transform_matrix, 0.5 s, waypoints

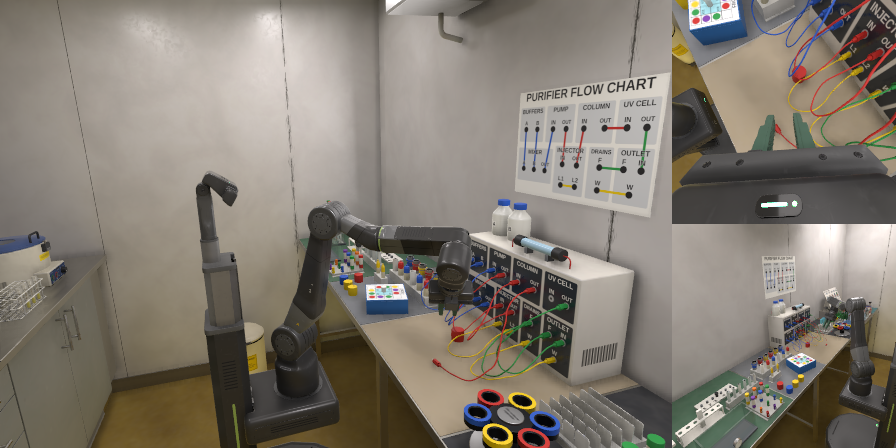R 453 -286 174, 26 50 -82, 89 -45 1, 26. Base. Camera -123 -1185 683, 27 93 -23, 96 -29 -4
matrix: 0.369 0.892 0.261 0.453 0.735 -0.452 0.505 -0.286 0.568 0.005 -0.823 0.174; gripper: 0.026
base: 0.000 0.000 0.000

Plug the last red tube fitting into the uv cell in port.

matrix: -0.012 1.000 -0.011 0.429 0.857 0.016 0.516 -0.279 0.516 -0.004 -0.857 0.094
